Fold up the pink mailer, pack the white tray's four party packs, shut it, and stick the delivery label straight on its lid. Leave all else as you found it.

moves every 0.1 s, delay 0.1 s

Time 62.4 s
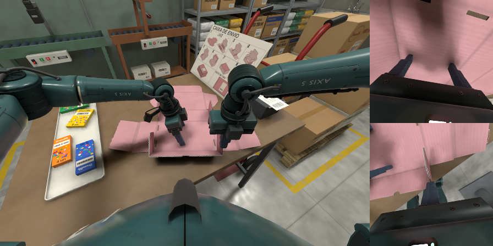C545 R531590314500600501600500502000e601515299 L499609344528596501497500600090e418539310 E500546

R499476538501500500500e493492502
R499492552503500500500e488500508
R499501558505500500500e486504511
R499503559506500500500e484506512
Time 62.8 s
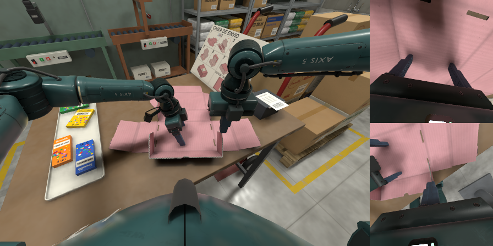C545 R531582331500600504600500501000e597513301 L499608344528596501497500600090e418538310 E500546

R499504559506500500500e482507513
R499504559506500500500e480507513
R499504559506500500500e479509513
R499504559507500500500e477510513
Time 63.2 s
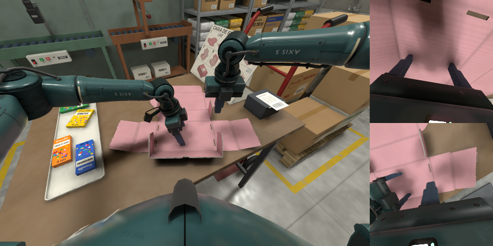C545 R530583355500599512600500501000e589517307 L499609344528596501497500600090e418538310 E500546

R499505559507499500500e474510513
R499507558507500500500
R499518553507500500500
R499532544506500501500
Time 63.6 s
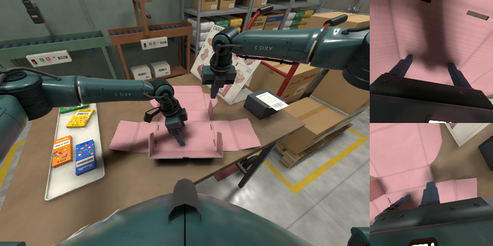C545 R530585378500598520600500501000e577523312 L499609344528596501497500600090e418539310 E500546

R500545529505500500500
R500549515503500500500
R500535503
R500515496
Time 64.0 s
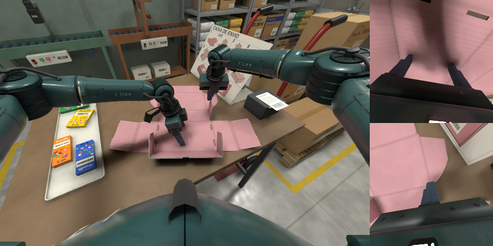C545 R530600387500597525600500501000e572532314 L499609344528596501497500600090e418539310 E500546

R501503493
R500501494
R500500493
R500498491500500500500
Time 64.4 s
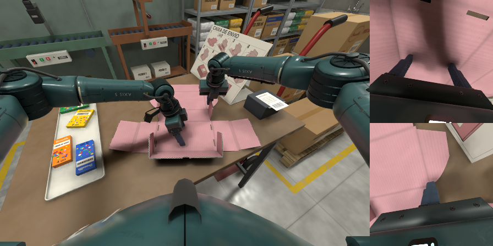C545 R530602385499596527600500501000e575531314 L499609344528596501497500600090e418539310 E500546

R500496490
R501496489
R500496489499500499500
R500495488
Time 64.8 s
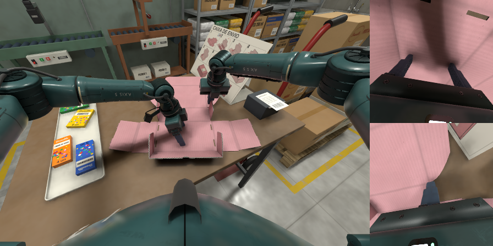C545 R530599382499596529600500501000e579528312 L499609343528596501498500600090e418539310 E500546

R500494487499500500500
R500494485499500500500 L499520499
R500495482
R500495480499500500500
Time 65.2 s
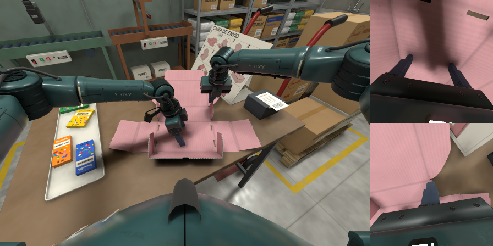C545 R530594379499595531600500501000e582525311 L499609343528596500498500600090e418539310 E500546

R501496478e512488493
R501498476499499499500
R501501475
R501504475499500500500
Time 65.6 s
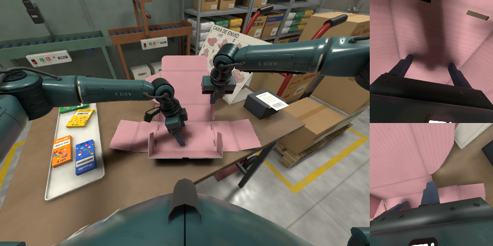C545 R530589370499594533600500502000e588519308 L499608343528596500498500600090e418539310 E500546

R501507476
R501510477499500500500
R501512479500500499500
R501513482
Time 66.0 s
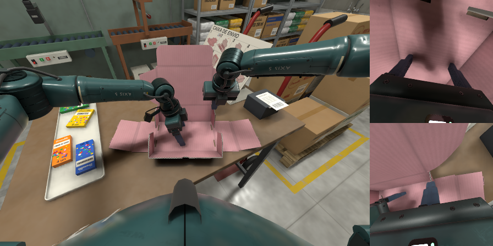C545 R530590360499594534600500502000e593518305 L499609344528596500498500600090e418539310 E500546

R501512486
R501512491499500500500
R501513495
R501514498
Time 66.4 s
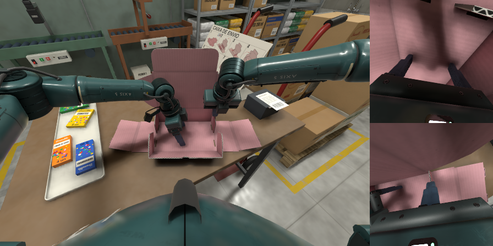C545 R530592354499594535600500502000e594518304 L499609344528596501498500600090e418539310 E500546

R501514498
hold
hold
L499503499
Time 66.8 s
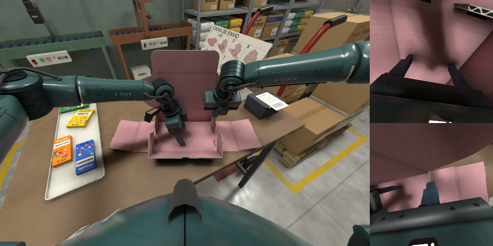C545 R530592354499593537600500502000e595518304 L499609344528596501498500600090e418539311 E500546

L499486498500500501495
L498468495500500503500
L497456492501500506500
L495456488500500508500e502466498
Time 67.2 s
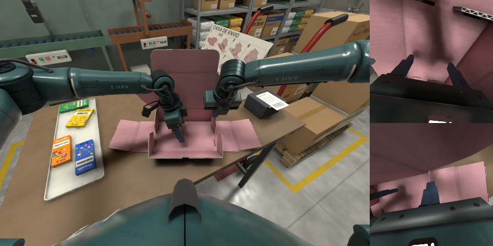C545 R530592354499593536600500502000e595518304 L498597341524597501498500600085e417531310 E500546

L491459486500500508500
L480469482500500507500
L469480479499500507500
L462491478499500508500
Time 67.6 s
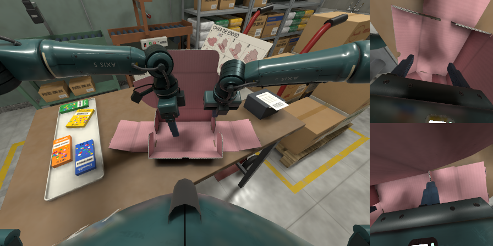C545 R530592354499593536600500502000e595518304 L490583333513599501498499600085e413521306 E500546

L460501478499500508500
L461514483499500508500
L465524490499500507500
L479522499499500505500
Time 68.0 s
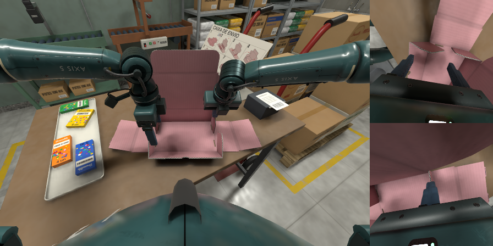C545 R530592354499593536600500502000e595518304 L476586326503600501498499600085e405520302 E500546

L492515506
L499506512
L500502513
L500501517e506498503
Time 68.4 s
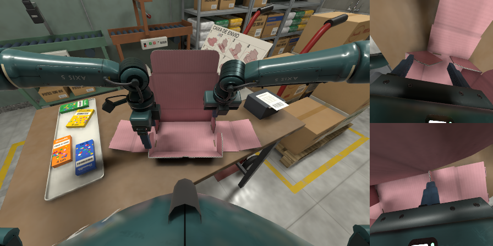C545 R530592354499593536600500502000e595518304 L472590328500600500498500600086e403522301 E500546

L500501519
L500502520
L500503519501500500494
L500505517
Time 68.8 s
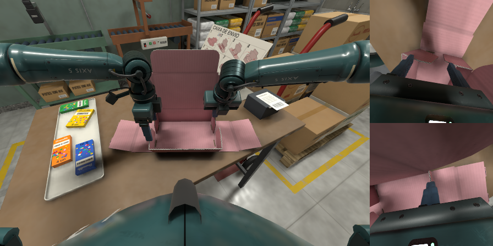C545 R530592354499593536600500502000e595518304 L472589335500600499498501600083e405522303 E500546

L500506515501500500492
L500506512
L500506510
L500506510
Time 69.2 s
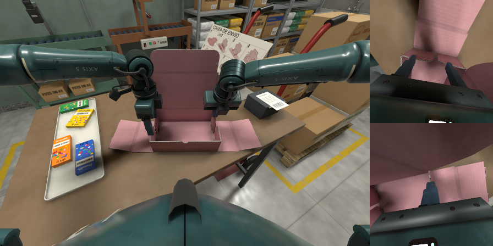C545 R530592354499593536600500502000e595518304 L472590340500600499498501600075e407523304 E500546

L500508511
L500512508
R501512498 L500515504
R501502498 L500515503
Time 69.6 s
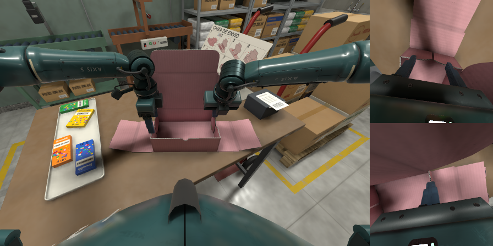C545 R530592354499593536600500502000e595518304 L472592342501600499498501600074e408524305 E500546

R503490497497500500500
R517480495495499504500
R532478491492499507500
R543486489491499509500e542502468
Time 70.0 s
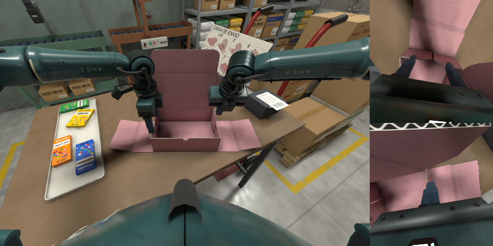C545 R537585351494595530600505502000e603517298 L472591342500600500498500600075e408524305 E500546

R545495490491498509500
R547503492491498509500
R547510494490498510500
R545517496490498510500
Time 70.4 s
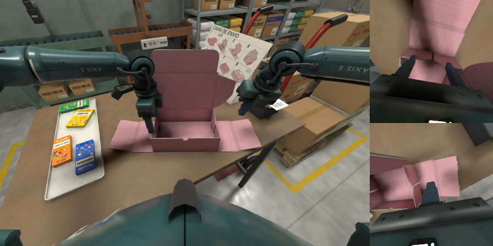C545 R557585347480596517598519504000e619522285 L472591342500600500498500600075e408524305 E500546

R542524497491498509500
R538530498491498509500
R534533499491499508500e506513493
R527529501493499507500
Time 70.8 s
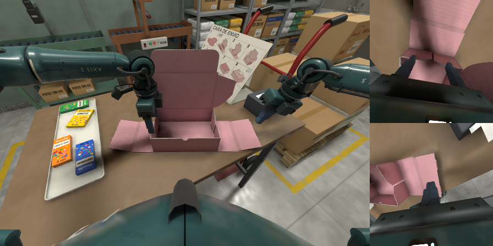C545 R571595345468595506595532503000e624529279 L472591342500600500498500600075e408524305 E500546

R519521502495499505500
R510512501
hold
R500502502500500500500
